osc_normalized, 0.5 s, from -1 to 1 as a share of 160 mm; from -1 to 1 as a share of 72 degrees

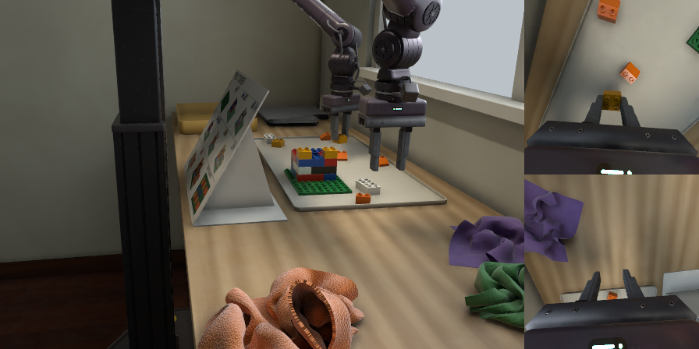R 355 -348 136, 0 0 -100, -100 3 0, 40. L 449 216 63, 0 0 -100, -91 -42 0, 30. Base. Camera -33 -1217 394, 16 94 -29, 99 -17 1

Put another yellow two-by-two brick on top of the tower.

[0.000, -0.003, -0.001, 0.000, 0.000, 0.000, 0.26, -0.486, -0.538, 0.149, 0.000, 0.002, -0.169, 1.00, 0.000, 0.000, 0.000]
